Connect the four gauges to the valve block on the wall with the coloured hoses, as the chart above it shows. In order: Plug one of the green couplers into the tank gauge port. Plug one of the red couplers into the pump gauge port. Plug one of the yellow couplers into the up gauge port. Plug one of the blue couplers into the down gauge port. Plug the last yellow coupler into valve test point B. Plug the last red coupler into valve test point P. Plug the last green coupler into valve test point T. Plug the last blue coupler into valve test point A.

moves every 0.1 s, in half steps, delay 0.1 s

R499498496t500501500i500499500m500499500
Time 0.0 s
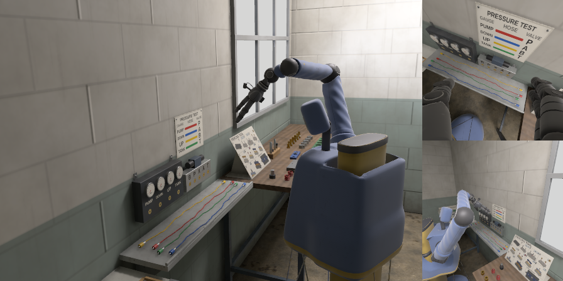C514 R531592741437577511510494599152t500408677i515590678m485590678e666547800

Rt500509500i500491500m500491500
R499496497t500512500i500488500m500488500
Rt500511499i500489499m500489499
Rt500508499i500490499m500490499
Rt500506500i500489500m500489500
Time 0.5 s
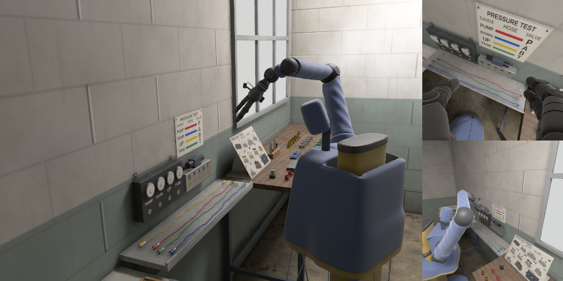C514 R531592741437577511510494599133t500421677i515576678m485576678e666547800

Rt500506500i500488500m500488500
Rt500506500i500488500m500488500
Rt500507500i500488500m500488500
R500496494t500508500i500488500m500488500
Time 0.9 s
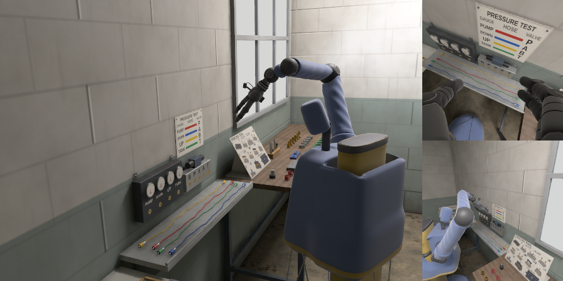C514 R530592741437577511510494599110t500429677i515562678m485562678e666547800

R501496492t500509500i500488500m500488500
Rt500509500i500488500m500488500
Rt500509500i500488500m500488500
Rt500510500i500488500m500488500
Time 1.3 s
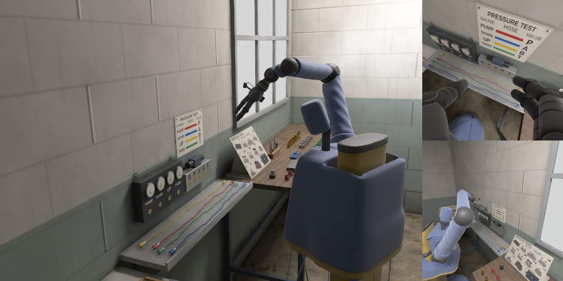C514 R531592741437577511510494599085t500440677i515547678m485547678e666546800

Rt500510500i500488500m500488500
Rt500511500i500488500m500488500
R499494496t500512500i500488500m500488500
R499488496t500512500i500488500m500488500e503494503
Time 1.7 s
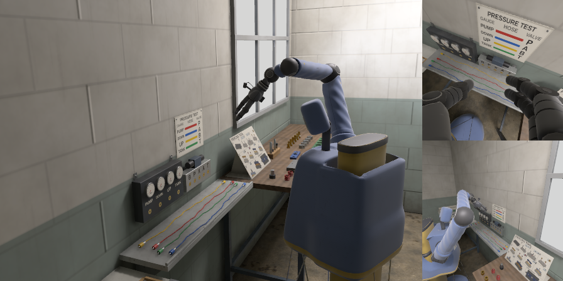C514 R531592741437577511510494599057t500453677i515533678m485533678e666546800

R499482496t500512500i500494500m500494500e502486505
R499476496t500512500i500495500m500495500e502478505
R499470497t500513500i500496500m500496500e502472505
R499460497t500506500i500498500m500498500e502466505
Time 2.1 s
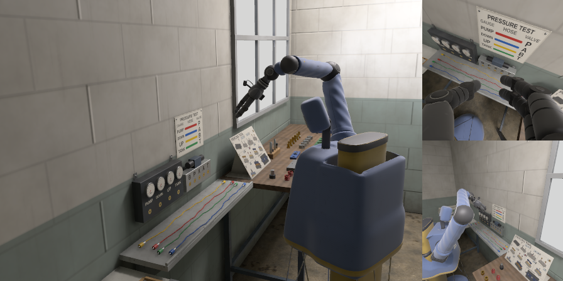C514 R531588741437577511510494599036t500466677i515524678m485524678e666543800

R499454496t500511496i500490497m500490497e502462505
R499450496t500505500i500499500m500499500e501460503
R499446496t500509497i500494498m500494498e504458501
R499450496t500517494i500488496m500488496e504460501
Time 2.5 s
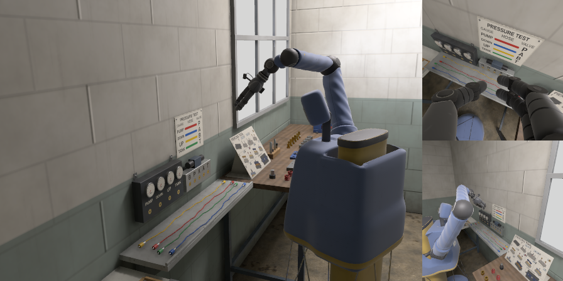C514 R531578741437577511510494599017t500478675i515518677m485518677e666532799

R499456496t500501500i500500501m500500501e503462503
R499460496t500493503i500507502m500507502e502462505
R499458496e502462505
R499456496t500495502i500505501m500505501e502462505
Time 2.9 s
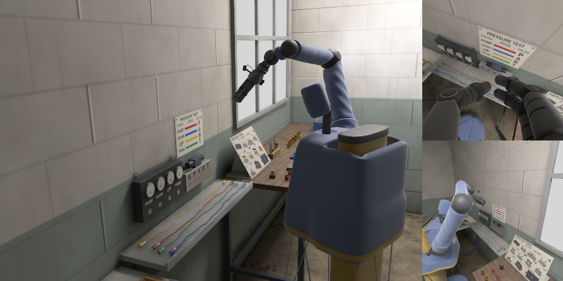C514 R530569741437577511510494599010t500483674i515516677m485516677e666525799

R499458496e502462505
R499458496e502462505
R499458496e502462505
R499456496e502462505
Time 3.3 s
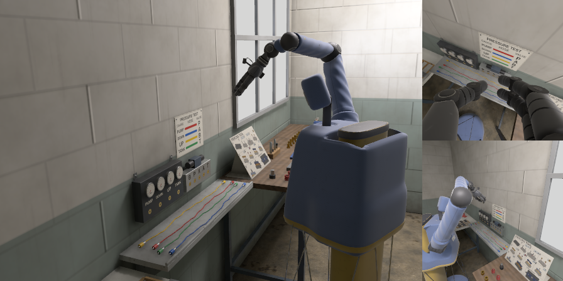C514 R530559741437577511510494599020t500478676i515520678m485520678e666514799

R499458496e502462505
R499456496e502462505
R501456496e502462505
R499456496e502462505
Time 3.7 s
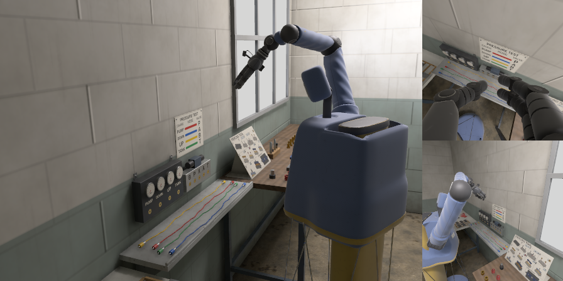C514 R530551741437577511510494599020t500478676i515520678m485520678e666507799

R499458496e502462505
R499456496e502462505
R499456496e502462505
R499456496e503462503
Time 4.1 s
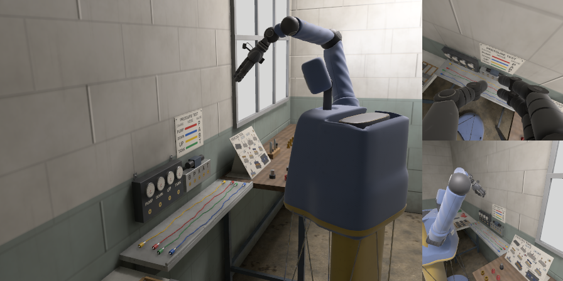C514 R531541741437577511510494599020t500478676i515520678m485520678e666496799

R499458496e502462505
R499456496e502462505
R499458496e502462505
R499458496e502462505
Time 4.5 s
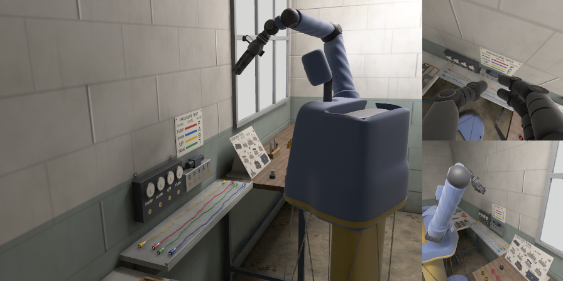C514 R531532741437577511510494599020t500478676i515520678m485520678e666487799

R499456496e502462505
R499458496e502462505
R499456496e504462506
R499456496e504462506
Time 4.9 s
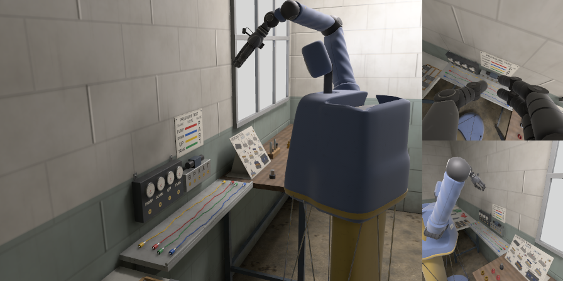C514 R531524741437577511510494599020t500478676i515520678m485520678e666480799

R499456496e502462505
R499456496e502462505
R499458496e502462505
R499456496e502462505
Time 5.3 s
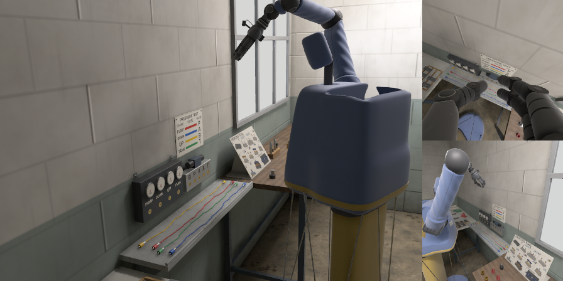C514 R530514741437577511510494599020t500478676i515520678m485520678e666468799

R499458496e502462505
R499464496e504464508
R500472494e503468510
R499478496e502478507
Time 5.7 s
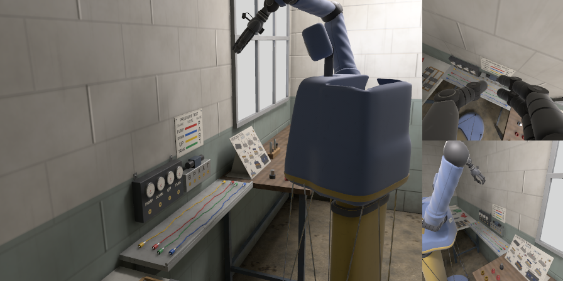C514 R531506741437577511510494599020t500478676i515520678m485520678e666460800

R499484496e502490505
hold
hold
hold
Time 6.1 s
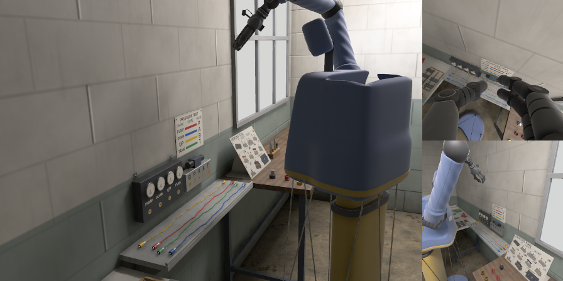C514 R531504741437577511510494599020t500478676i515520678m485520678e666458800

B499502502
B494509508
B488518517
B481527527
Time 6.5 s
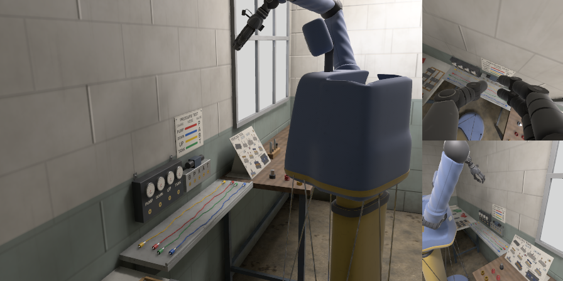C514 R529504738437577510509494599020t500478676i515520678m485520678e660458796

B476536535
B471543542
B467548547
B463551550
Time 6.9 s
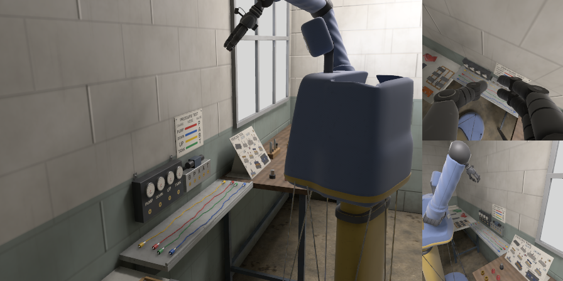C514 R515504704436577503497494600020t500478676i515520678m485520678e638457777

B462554552
B462554553
B462553552
B465549549
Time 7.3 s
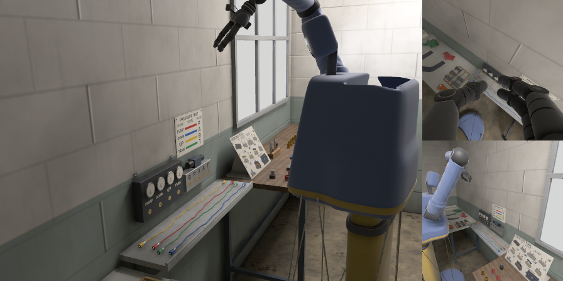C514 R505504659436577493482494598020t500478676i515520678m485520678e615458750

B469545545
R502498501 B474538537
B479531529
B485522521
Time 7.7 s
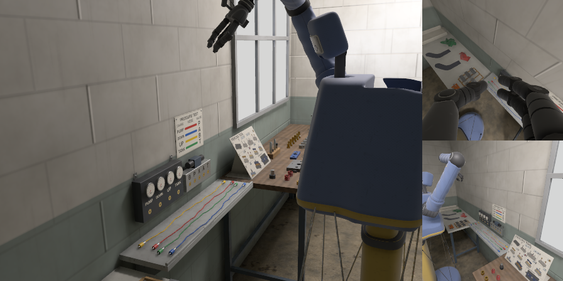C514 R501504621438577486470494595020t500478676i515520678m485520678e601458728

B491513513
hold
hold
hold
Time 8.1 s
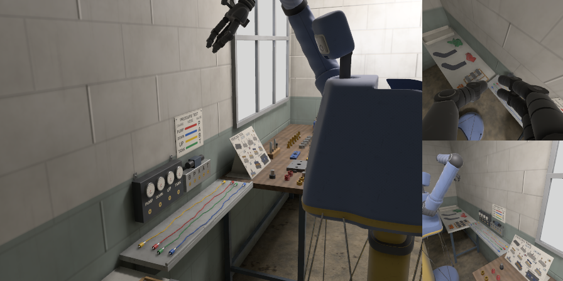C514 R500504611438577483467494594020t500478676i515520678m485520678e598458723

hold
hold
hold
hold
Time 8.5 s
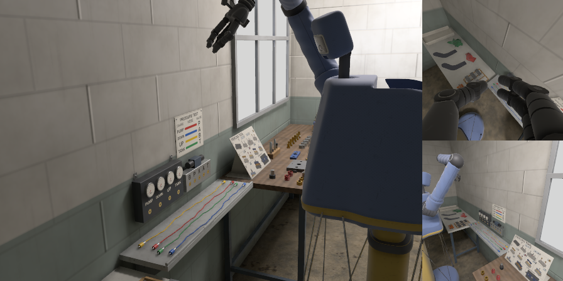C514 R501504612438577483467494594020t500478676i515520678m485520678e598458722

hold
hold
hold
R498502495500502500500
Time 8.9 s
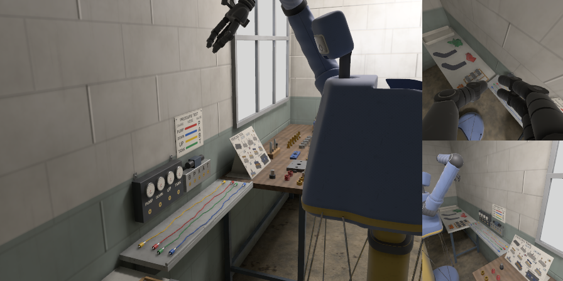C514 R501504612438577483467494594020t500478676i515520678m485520678e598458723

R492508493498504499500
R484514492497508497500
R476522496495512496500
R470532500493514495500
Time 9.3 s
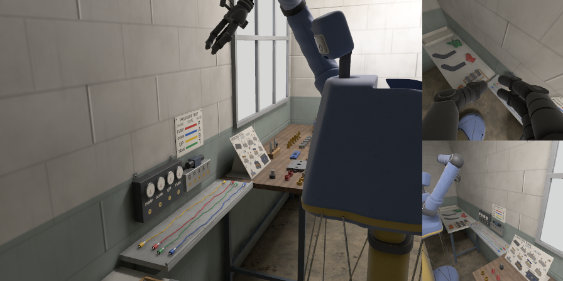C514 R498506612439577484471496596020t500478676i515520678m485520678e594458721

R466540501491518495500
R460546500489522494500
R454552498487524493500e458514493
R449562501487528493500
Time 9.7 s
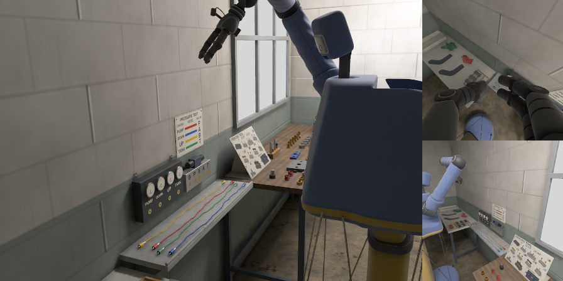C514 R490516613440579487485504599020t500478676i515520678m485520678e585461720

R449570501487530493500
R447578500487532493500
R444586501485536495500
R444594503485538495500e434530483
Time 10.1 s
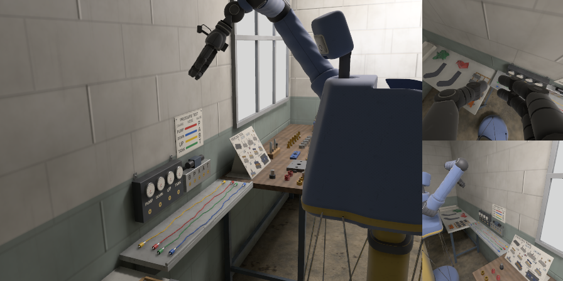C514 R478532614443582493509515599020t500478676i515520678m485520678e572466716

R444602501485540495500e431532480
R449606501485540495500e427538478
R451612500487542495500e423544477
R455616501486542497500e422548474
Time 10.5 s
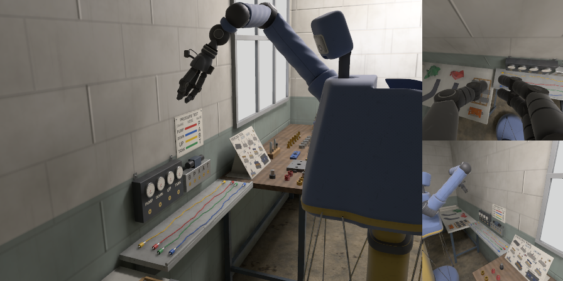C514 R467552615445584499535524591020t500478676i515520678m485520678e560471712

R458622498485542499500e422552474
R465624498487542500500e423556473
R469626498487542502500e424560469
R474626495487542502500e425562467
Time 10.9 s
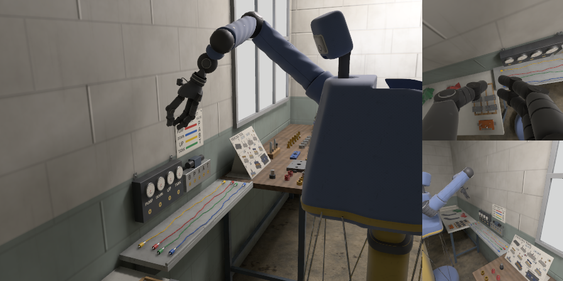C514 R457582616449585508564532570020t500478676i515520678m485520678e540485703

R481626493488542504500e427564466
R486626493488540504500e431568463
R491622490489538507500e434570464
R497618490489536507500e439570463
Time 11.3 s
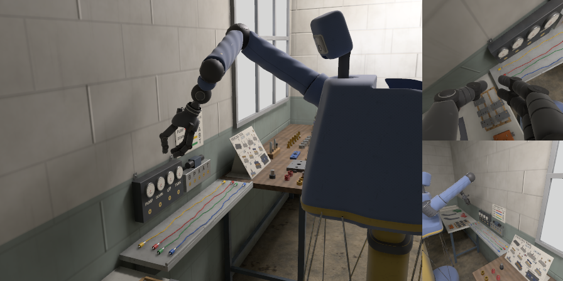C514 R452610616451586516581539543020t500478676i515520678m485520678e525498695

R502616488489536507500e443570463
R505612487488534509500e448570462
R510604484488530509500e452570462
R512598485490528509500e456568463
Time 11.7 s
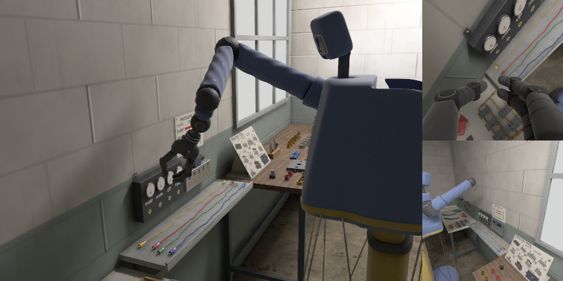C514 R453635614451584521587546517020t500478676i515520678m485520678e514512686

R514592484490526509500e461566467
R517584483490524509500e465562466
R517578483490522509500e470558466
R517570483490520509500e475554470
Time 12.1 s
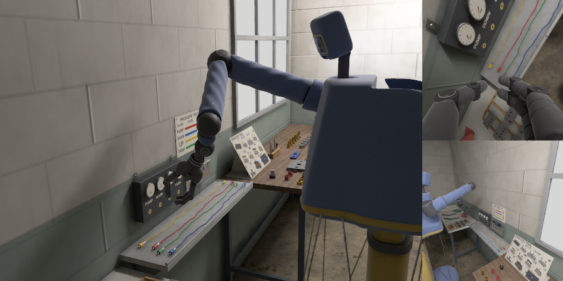C514 R455653612450583524586552499020t500478676i515520678m485520678e507522680

R519564483490518509500e477552475
R518556485491516507500e480548478
R515548486492514506500e485540478
R515540488494510506500
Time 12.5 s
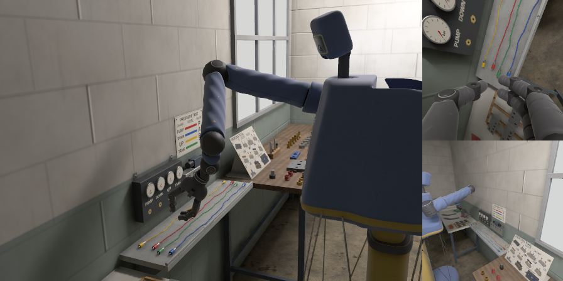C514 R459669608448582525580557482020t500478676i515520678m485520678e502535671

R513532488494508504500
R512526491495508502500
R509518493497506503500
R506510494
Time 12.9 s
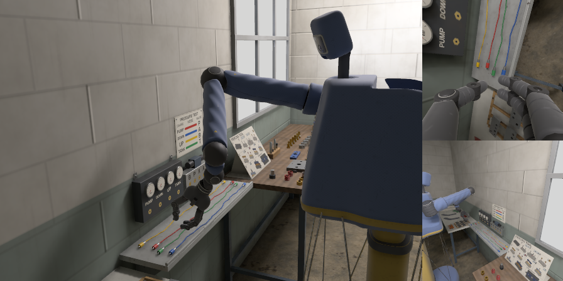C514 R461676606447581525577558474020t500478676i515520678m485520678e500540668

R506504496
hold
hold
R501498498
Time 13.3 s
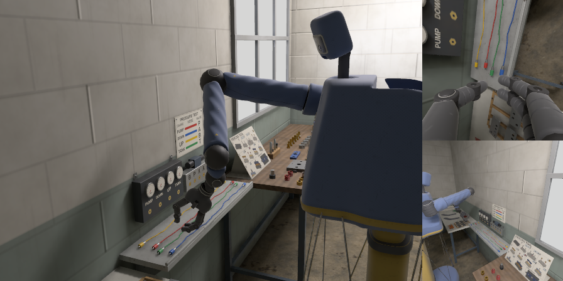C514 R462677606447581525577559474020t500478676i515520678m485520678e500541668

hold
R497504503e502494501
R487514512e502492505
R477524524496502494500e504506536
R467530533489502483500e510524584
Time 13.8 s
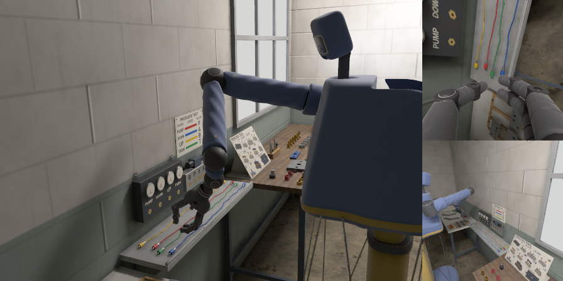C514 R459680609448582525577557473020t500478676i515520678m485520678e500540669

R459536543483500471500e519534615
R454538552480500461500
R452536551476500455500
R454536545476500453500
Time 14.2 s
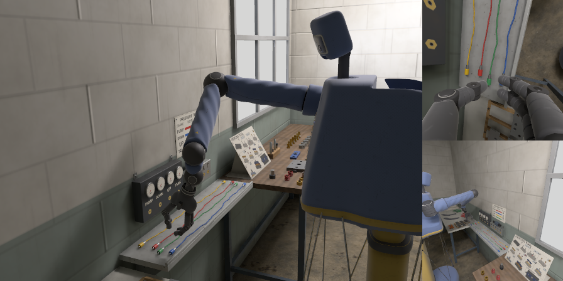C514 R451688617468594516588535467020t500478676i515520678m485521678e503545686

R459538537479500458500
R466544524482500466500
R476544515487500476500
R484536509493500489500
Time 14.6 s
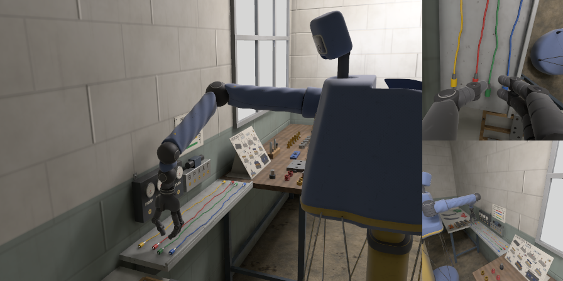C514 R443699624499600501593502464020t500478676i515520678m485521678e504560697

R492524504499500497500
R500510500500500500500
hold
hold
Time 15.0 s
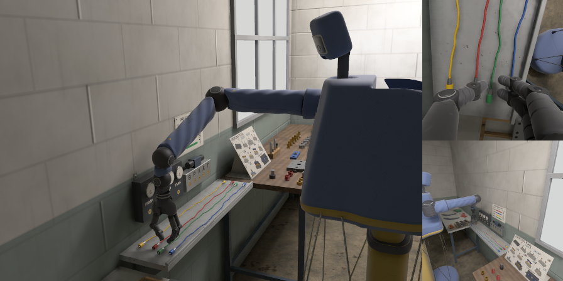C514 R442702625500600500593500464020t500478676i515520678m485521678e504563697

hold
R499514497e496508492
R499526496502500501500
R496524488
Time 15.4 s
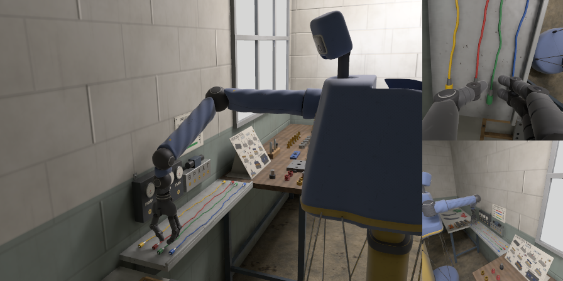C514 R442706625500600500593500464020t500478676i515520678m485521678e504564695

R491514478
R490508475
R490508473
R490506473
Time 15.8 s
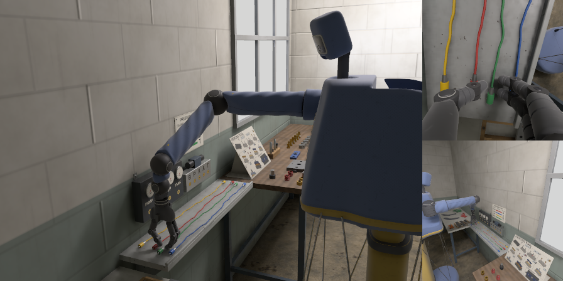C514 R439708621500600500593500464020t500478676i515520678m485521678e502567690

R490506473
R490506480
R495506485t500504500i500496500m500496500
R499502491
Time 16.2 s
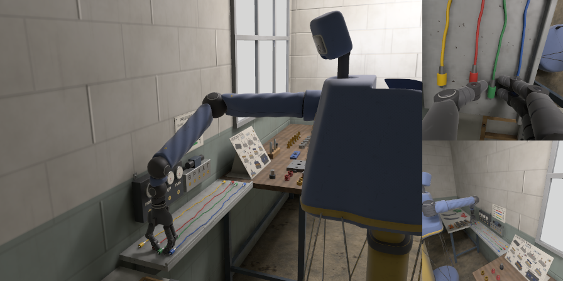C514 R437710617500600500593500464018t500479676i515520678m485520678e500569686

R499502496t500504500i500496500m500496500
R501504498t500504500i500496500m500496500
Rt500504500i500496500m500496500
Rt500499500i500496500m500501500
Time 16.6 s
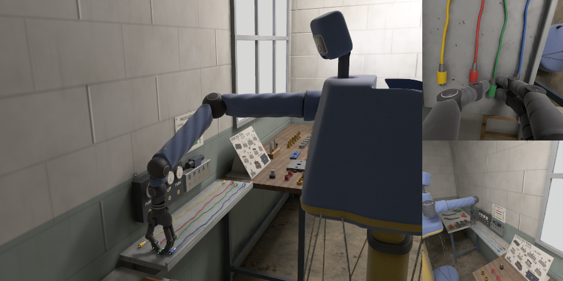C514 R437710616500600500593501464011t500482677i515516678m485516678e500569686

Rt500511495i500492497m500492497
Rt500524488i500483492m500482492
Rt500533482i500476488m500474488
Ri500476488
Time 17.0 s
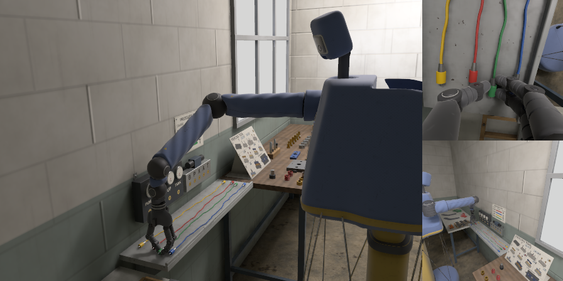C514 R437710616500600500593500464008t500485675i515514677m485516677e500569685

hold
hold
R500480500
R502458501501502503500
R502430501500508513500
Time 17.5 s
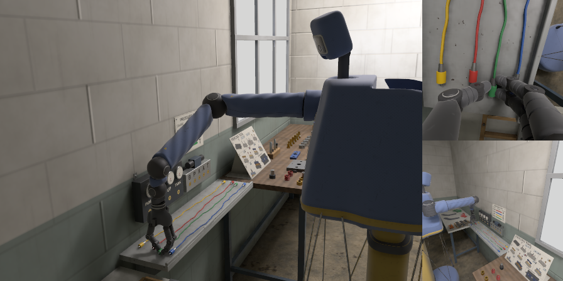C514 R437708616500600500593500464007t500485675i515514677m485516677e501566687

R508414503496514522500e522442557
R514406514495524532500e533444580
R520414528493534538500e541460593
R524432545489540538500e549478602
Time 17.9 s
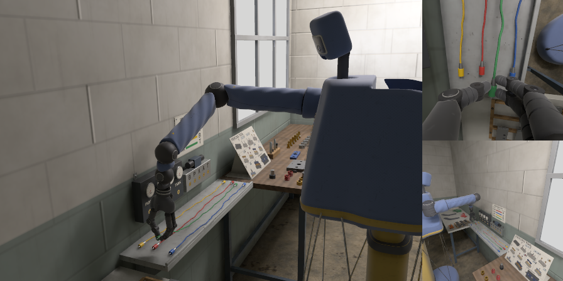C514 R438690618481598499586516451007t500485675i515514677m485516677e507554703

R531452558487540538500e553488602
R535472568487540538500
R536482572485542537500
R540492578484542533500
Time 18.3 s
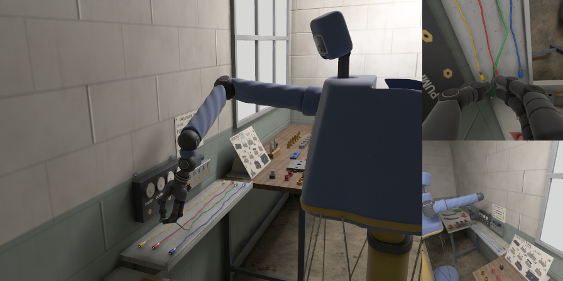C514 R444680632453589500559531426007t500485675i515514677m485516677e519554724

R543496583484544528500e556530581
R544500592481548519500e559528578
R544502598478550509500e561522575
R543504600478550496500e558510565
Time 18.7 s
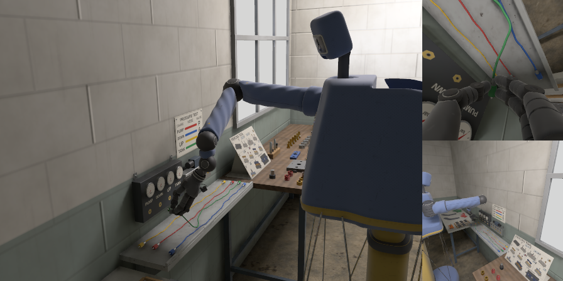C514 R453679651440580507525527407007t500485675i515514677m485516677e531559741

R542504598478550486500e553500555
R537504594478548479500e552498550
R536504596479548476500e555496549
R535502597480546474500e555498547
